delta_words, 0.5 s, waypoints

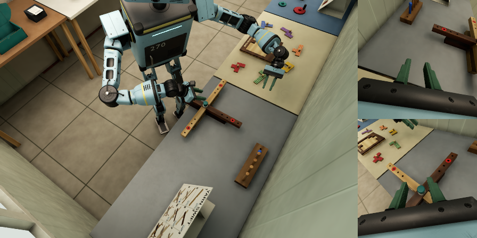R 91 1057 772, 79 58 20, 26 -1 -97, 44. L 482 1107 852, -35 59 -72, -90 0 44, 30. Base. Camera 1240, -3 86 50, 100 4 0

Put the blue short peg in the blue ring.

R right 0 tipaway 0 L right 109 down 21 near 27 tipnear 2 ccw 26 tipleft 1 B500500500
